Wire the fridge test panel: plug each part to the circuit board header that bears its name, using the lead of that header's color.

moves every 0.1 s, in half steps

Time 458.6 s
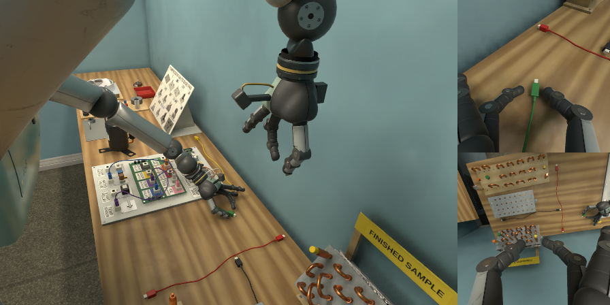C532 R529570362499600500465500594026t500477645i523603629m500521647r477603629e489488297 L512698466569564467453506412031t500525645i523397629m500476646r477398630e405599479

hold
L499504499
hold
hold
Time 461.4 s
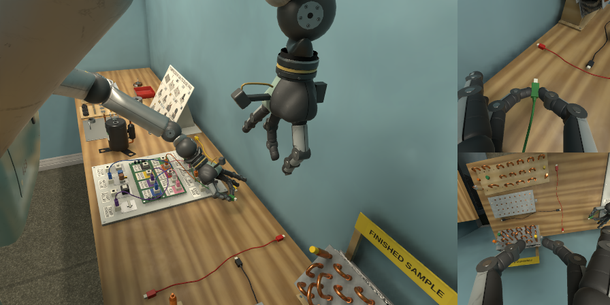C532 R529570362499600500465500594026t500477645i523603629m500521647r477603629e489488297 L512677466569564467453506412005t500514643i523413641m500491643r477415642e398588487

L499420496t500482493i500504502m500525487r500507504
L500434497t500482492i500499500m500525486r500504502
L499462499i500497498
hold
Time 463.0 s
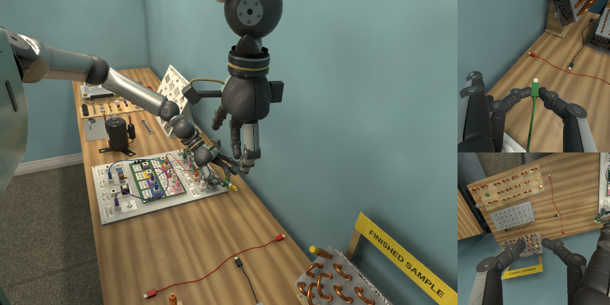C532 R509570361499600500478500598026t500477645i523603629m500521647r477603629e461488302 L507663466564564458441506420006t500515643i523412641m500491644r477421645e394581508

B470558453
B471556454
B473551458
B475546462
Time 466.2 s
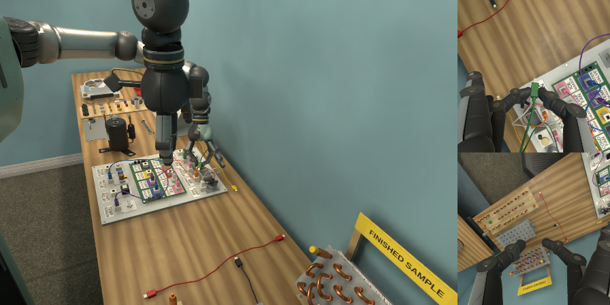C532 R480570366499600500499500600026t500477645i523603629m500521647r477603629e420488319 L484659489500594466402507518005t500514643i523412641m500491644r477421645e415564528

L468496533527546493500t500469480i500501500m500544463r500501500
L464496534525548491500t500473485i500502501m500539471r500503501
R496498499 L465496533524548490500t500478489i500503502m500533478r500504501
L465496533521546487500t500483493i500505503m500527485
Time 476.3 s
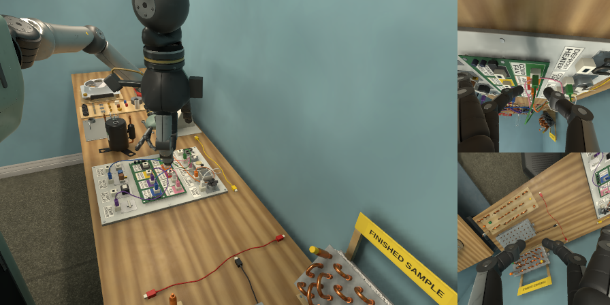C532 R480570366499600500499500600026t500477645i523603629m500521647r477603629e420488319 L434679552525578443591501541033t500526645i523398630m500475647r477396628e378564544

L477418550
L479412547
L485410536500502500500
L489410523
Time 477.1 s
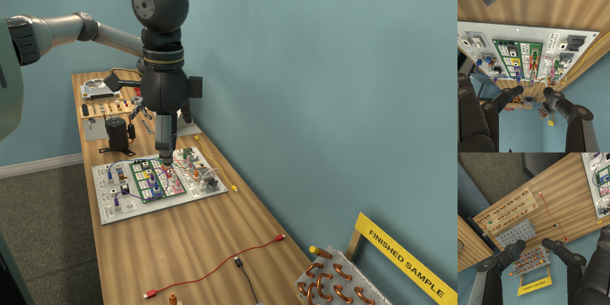C532 R480570366499600500500500600026t500477645i523603629m500521647r477603629e420488319 L429648564525579443591501541033t500526645i523398630m500475647r477396628e372554546

hold
hold
hold
hold
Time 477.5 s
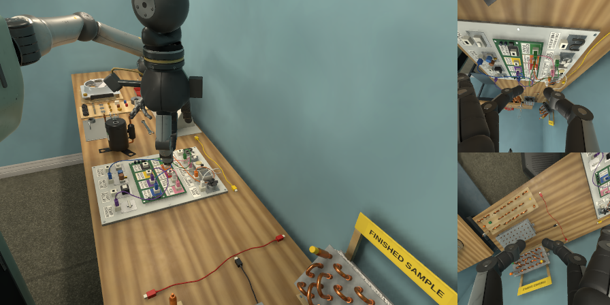C532 R480570366499600500500500600026t500477645i523603629m500521647r477603629e420488319 L429648564524578443591501541033t500526645i523398630m500475647r477396628e373554546

B501498502
B506490509
B512479519
B519468529
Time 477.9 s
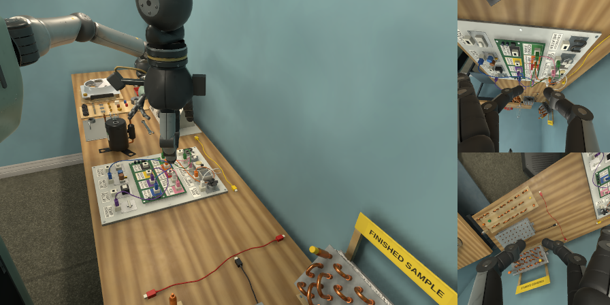C532 R482570367499600500497500600026t500477645i523603629m500521647r477603629e425488316 L426649563526578443590501543033t500526645i523398630m500475647r477396628e371554543

B525460537
B530453543
B533448548
B535446551
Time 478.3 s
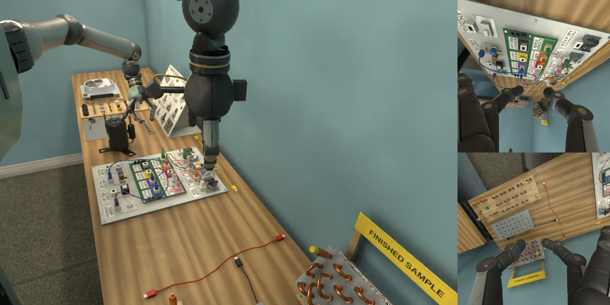C532 R500571363499600500484500599026t500477645i523603629m500521647r477603629e447489308 L419648551533579448584501554033t500526645i523398630m500475647r477396628e366554526

B535446551
B533449549
B531453545
B527459539
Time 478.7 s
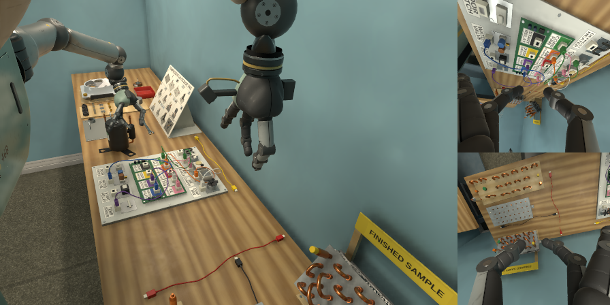C532 R519571365499600500470500595026t500477645i523603629m500521647r477603629e475488303 L411648539540579453575501566033t500526645i523398630m500475647r477396628e363554506

B522465533
B515475524
B508486513
hold
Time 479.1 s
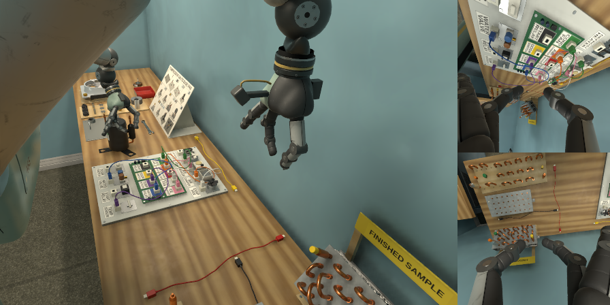C532 R529571366499600500463500593026t500477645i523603629m500521647r477603629e489488301 L408648531543579456570501572033t500526645i523398630m500475647r477396628e362554495

hold
hold
hold
hold
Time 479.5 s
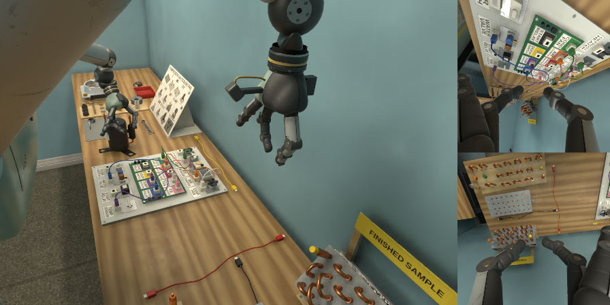C532 R527570368499600499463500593026t500477645i523603629m500521647r477603629e489488301 L406649533544578456570501572033t500526645i523398630m500475647r477396628e362554495

hold
hold
hold
hold
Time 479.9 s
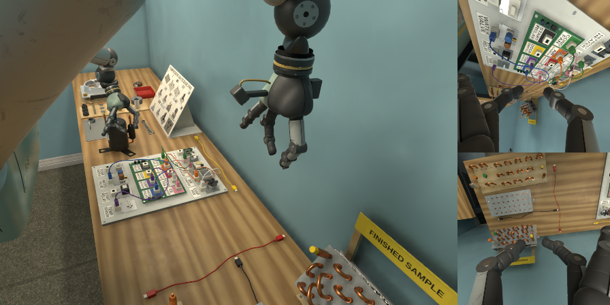C532 R528571366499600500463500593026t500477645i523603629m500521647r477603629e489488301 L408648532544579456570501572033t500526645i523398630m500475647r477396628e362554495

hold
L510498490506510506500m500501500r500501501
L525498480513522513500
L552498464519532518500
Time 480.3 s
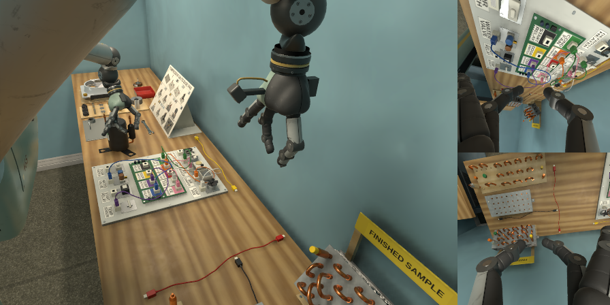C532 R527570367499600500463500593026t500477645i523603629m500521647r477603629e489488301 L409648531539581456573501568032t500526645i523398630m500475647r477396628e363554496

L573502448524536521500
L590504436529540519500
L595506431529540517500
L599508429527538515500
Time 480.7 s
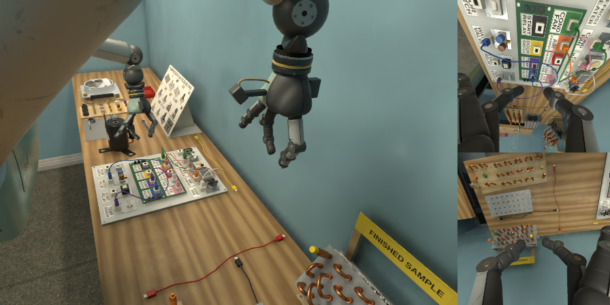C532 R528570367499600500463500593026t500477645i523603629m500521647r477603629e489488301 L427650519513593466591503542032t500526645i523398630m500476647r477397629e368552497

L599510429528536514500
L599512426528536511500e591486507
L599510426527534507500e599486501
L599510426528534505500e609488497
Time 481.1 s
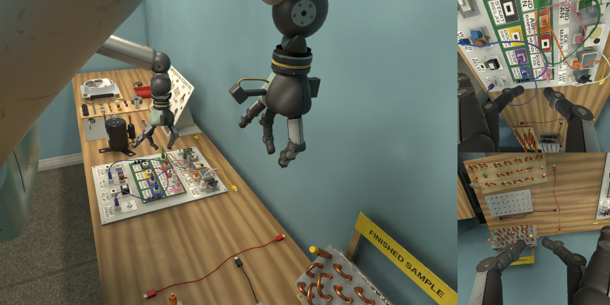C532 R528570367499600500463500593026t500477645i523603629m500521647r477603629e489488301 L449653505498599485598505518032t500526645i523398630m500476647r477397629e386549498

L598512425527534504500
L595514428527532501500
L598514428528532500500
L595514428527532498500
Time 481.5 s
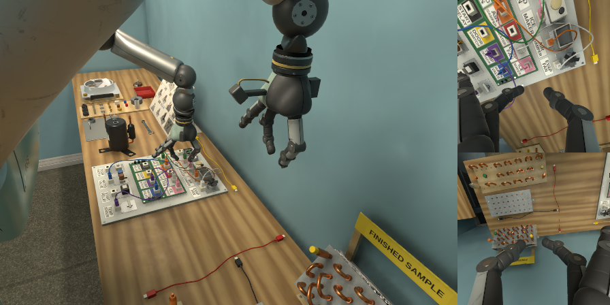C532 R528570367499600500463500593026t500477645i523603629m500521647r477603629e489488301 L471656490495600507600505494032t500526645i523398630m500476647r477397629e411549494

L595514428525532497500
L594516429527532495500e615508442
L595518428527532493500e612506430
L594518429525532491500
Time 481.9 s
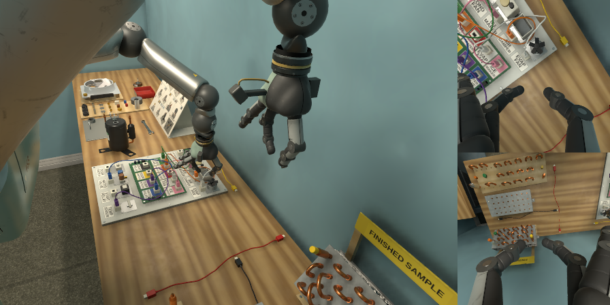C532 R528570367499600500463500593026t500477645i523603629m500521647r477603629e489488301 L490660477500597524596506473032t500526645i523398630m500476647r477397629e435550482

L595518428524532490500
L594522429525534488500
L594524432524534487500
L594524432522534486500
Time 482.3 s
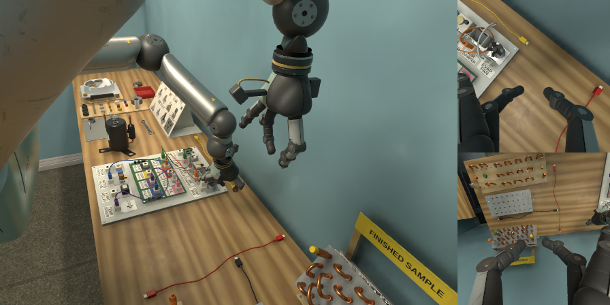C532 R528570367499600500463500593026t500477645i523603629m500521647r477603629e489488301 L514665460518590541586506449032t500526645i523398630m500476647r477397629e453555464

L592526434522534483500
L592530434521534481500e540550422
L591532435520534480500e530556426
L587536439519534477500e519560435
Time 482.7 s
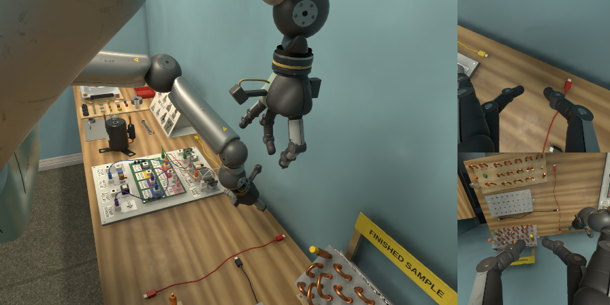C532 R528570366499600500463500593026t500477645i523603629m500521647r477603629e489488301 L535671446539579547571506430032t500526645i523398630m500476647r477397629e462564447

L583540444518536476500e506568448
L566544455515532479500e495572462
L550542468512526481500e491564469
L529534484507516487500e493548476
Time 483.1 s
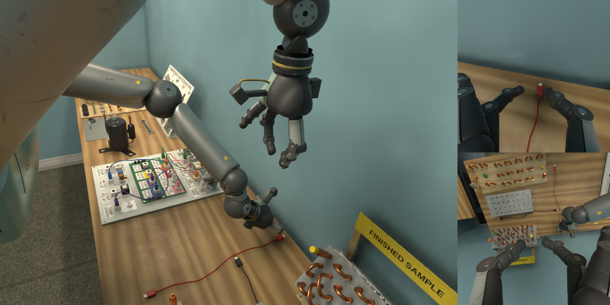C532 R528570366499600500463500593026t500477645i523603629m500521647r477603629e489488301 L551680435560566544554507416032t500526645i523398630m500476647r477397629e463578437

L514526494501508493500
L504516499
L500510500e494518494
L499504501e492516500
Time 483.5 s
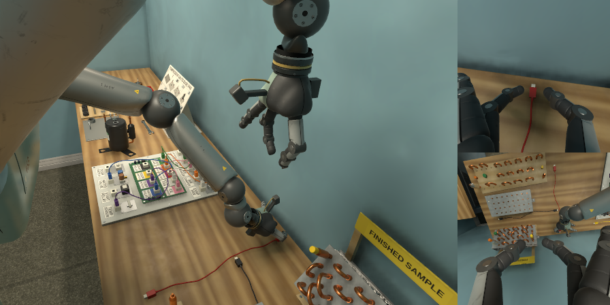C532 R528570366499600500463500593026t500477645i523603629m500521647r477603629e489488301 L554684433564564543551506414032t500526645i523398630m500476647r477397629e462583435

Le493512502
hold
hold
hold
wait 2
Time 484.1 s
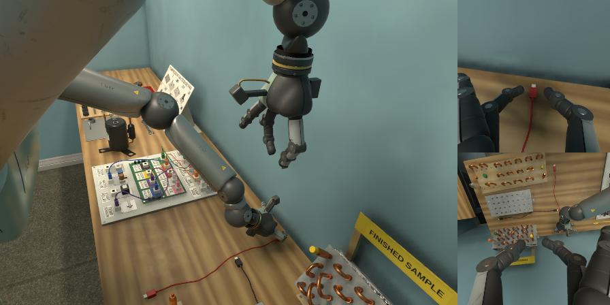C532 R528570366499600500463500593026t500477645i523603629m500521647r477603629e489488301 L554685434564564543551506414032t500526645i523398630m500476647r477397629e461584436

hold
L497498503
hold
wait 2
L500514503501498499500
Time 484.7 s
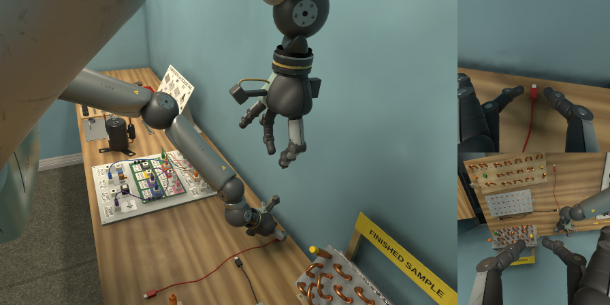C532 R528570366499600500463500593026t500477645i523603629m500521647r477603629e489488301 L554685434564564543551506414032t500526645i523398630m500476647r477397629e461584436

L502530507501496499500
L502542507500496500500
L502542507500496500500
L499536504
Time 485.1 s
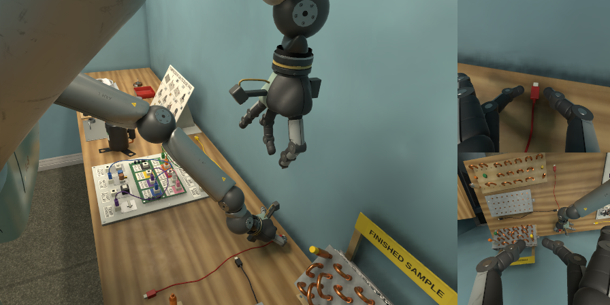C532 R528570366499600500463500593026t500477645i523603629m500521647r477603629e489488301 L555693436562564545554506416032t500526645i523398630m500476647r477397629e459592428

L499526501e485538466
L496518501
L493516502
hold
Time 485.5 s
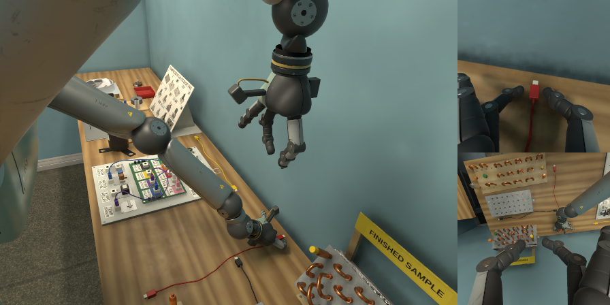C532 R527570366499600500463500593026t500477645i523603629m500521647r477603629e489488301 L556696435563563545554505416030t500524644i523398630m500476647r477397629e457596423

hold
Lt500503502
Lr500499499
Lt500502502i500499499m500502500r500501500
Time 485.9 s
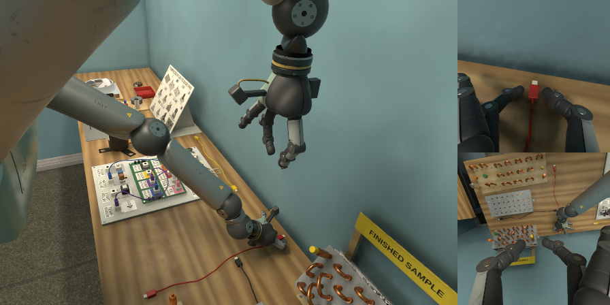C532 R528570366499600500463500593026t500477645i523603629m500521647r477603629e489488301 L556696435564563545554504416029t500523644i523398630m500476647r477397629e457597423

L490508504t500498502m500505500
L490502504t500495501m500509500
Lt500491501m500511500
Lt500494498i500499499m500508497r500498498
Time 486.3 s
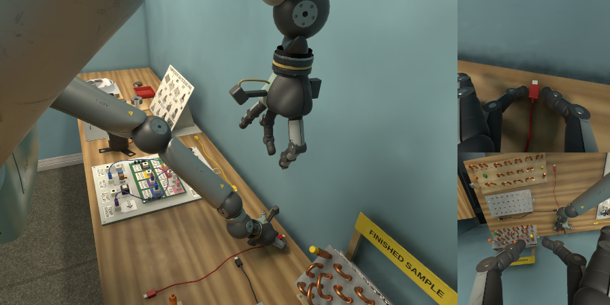C532 R528571366499600500463500593026t500477645i523603629m500521647r477603629e489488301 L556696435563563544554505416023t500522645i523399631m500482647r477400632e457596425

Lt500478491i500501501m500528485r500499500
Lt500464479i500503503m500545465r500502502
Lt500456469i500506505m500551451r500505504
Lt500458470i500507506r500506505
